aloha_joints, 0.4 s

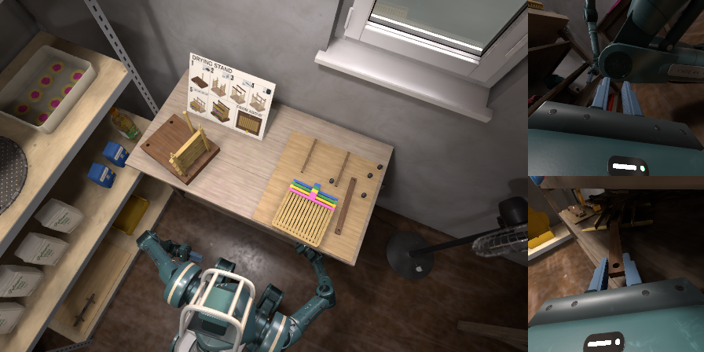R joints 61 27 -126 53 51 44 27, 545 -107 56, 44 85 -30, 89 -46 -1, 26. L joints 31 64 -122 70 23 89 127, 167 298 78, 17 -98 4, -58 -13 -81, 23. Torso joints 31. Base. Camera 179 -98 1850, 31 16 -93, 47 -88 0
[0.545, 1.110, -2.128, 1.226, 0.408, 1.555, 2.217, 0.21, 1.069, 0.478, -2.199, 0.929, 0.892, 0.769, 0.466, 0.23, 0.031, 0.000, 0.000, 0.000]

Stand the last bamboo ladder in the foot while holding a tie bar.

[0.576, 1.137, -2.084, 1.288, 0.390, 1.407, 2.069, 0.32, 1.015, 0.570, -2.158, 0.970, 0.877, 0.908, 0.408, 0.00, 0.032, 0.000, 0.000, 0.000]
